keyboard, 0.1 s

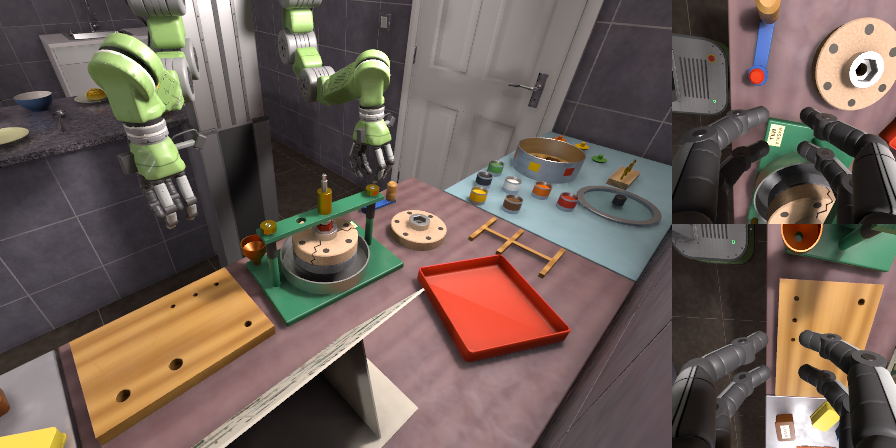R -300 371 530, -1 100 1, 71 1 -70, 27, tips 18 -22 147, 18 22 146, -18 22 146, -18 -22 147. L 99 437 814, 6 100 -5, 72 -8 -69, 27, tips 19 22 146, 18 -21 146, -18 -22 146, -18 22 147. Base. Camera 590, 1 59 80, 100 -1 0

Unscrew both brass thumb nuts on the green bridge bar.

R> d10 r2 w1 e8 L> r7 s5 e9
